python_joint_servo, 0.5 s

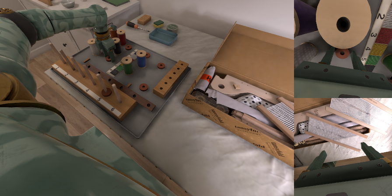R joints 152 -10 121 77 10 103 95, 537 -430 323, 0 0 -100, 0 -100 0, 110. L joints 95 71 -93 73 118 -93 23, 521 553 19, -2 1 -100, -11 -99 -1, 52. Torso joints 184. Base. Head 36 57. Camera 195 42 462, 44 32 -84, 59 -80 0
right.servo_j([2.656, -0.173, 2.104, 1.352, 0.166, 1.791, 1.666])
right.gripper.move(0.110)
left.servo_j([1.660, 1.246, -1.618, 1.270, 2.052, -1.618, 0.396])
left.gripper.move(0.052)
torso.move(0.184)
base.move(0.000, 0.000, 0.000)
head.move(0.635, 0.998)

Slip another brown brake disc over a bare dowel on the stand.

right.servo_j([2.655, -0.174, 2.105, 1.351, 0.165, 1.792, 1.667])
left.servo_j([1.652, 1.240, -1.616, 1.259, 2.052, -1.608, 0.385])
left.gripper.move(0.035)
